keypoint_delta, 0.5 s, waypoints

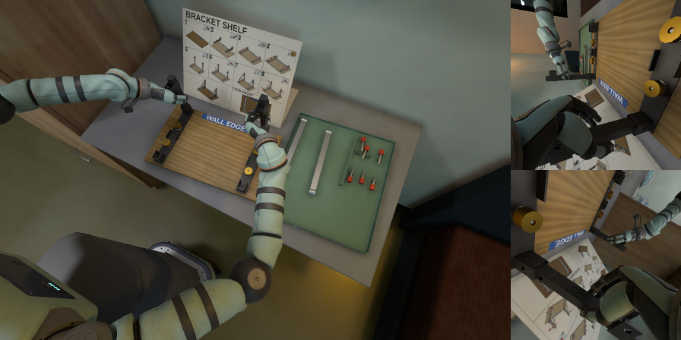R -15 679 460, 35 29 89, -92 -4 38, 15, tips 13 22 105, 19 49 105, 4 51 105. L -302 712 571, 25 74 62, -93 0 38, 34, tips 13 -16 105, 18 -62 105, 3 -62 105. Base. Camera 833, -5 92 38, 100 5 0

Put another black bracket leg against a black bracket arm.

R500503500485499506513500494t502515496i498488495m500497499 L500500500496500502504500498t500500500i500501500m500500500 B500500500
